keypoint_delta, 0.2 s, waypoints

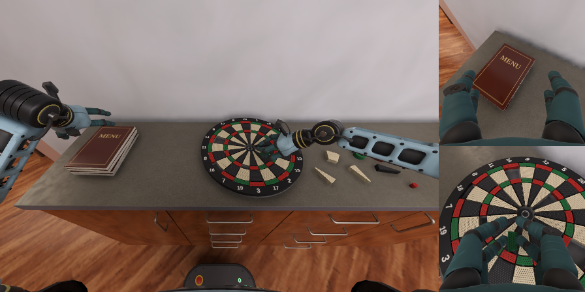R 174 434 384, -59 73 35, 51 0 86, 11, tips 19 -14 131, 19 14 131, -19 15 131, -19 -14 131. L -434 304 377, -35 71 61, 87 0 50, 112, tips 19 66 131, 19 -66 131, -19 -66 131, -19 66 131. Base. Head 0 47. Camera 522, 0 73 68, 100 0 0

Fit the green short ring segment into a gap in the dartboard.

R451508484495499478483499474t500500500i500500500m500495498r500505498 L500500500 B500500500
